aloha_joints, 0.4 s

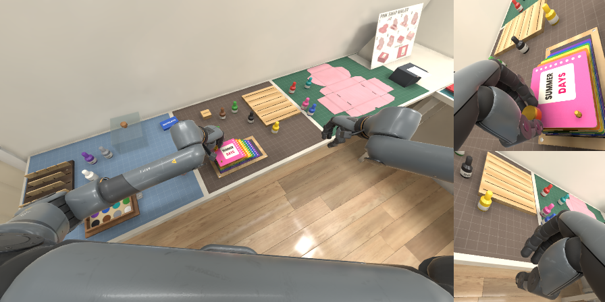R joints 42 101 -71 127 43 -34 65, 520 -335 154, 0 1 -100, 100 7 0, 21, tips 17 28 123, 25 66 125, 6 66 124, -13 40 67. L joints 20 44 -50 121 18 -64 36, 508 78 84, 7 3 -100, -87 50 -4, 18, tips 17 -30 123, 25 -63 124, 6 -65 124, -14 -43 56. Torso joints 697. Base. Head 4 56. Camera 121 5 640, 56 4 -83, 7 -100 0
[0.349, 0.775, -0.864, 2.113, 0.321, -1.111, 0.624, 0.19, 0.017, -0.030, 0.123, 0.025, -0.063, 0.124, 0.006, -0.065, 0.124, -0.014, -0.043, 0.056, 0.735, 1.760, -1.232, 2.218, 0.750, -0.585, 1.126, 0.22, 0.017, 0.028, 0.123, 0.025, 0.066, 0.125, 0.006, 0.066, 0.124, -0.013, 0.040, 0.067, 0.697, 0.000, 0.000, 0.000, 0.068, 0.977]

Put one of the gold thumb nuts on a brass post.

[0.630, 0.994, -0.941, 2.002, 1.270, -0.844, -0.394, 0.03, 0.018, -0.041, 0.120, 0.025, -0.058, 0.123, 0.006, -0.058, 0.121, -0.013, -0.042, 0.056, 0.735, 1.758, -1.232, 2.217, 0.752, -0.586, 1.124, 0.22, 0.017, 0.028, 0.123, 0.025, 0.066, 0.125, 0.006, 0.067, 0.124, -0.013, 0.040, 0.067, 0.697, 0.000, 0.000, 0.000, 0.067, 0.976]
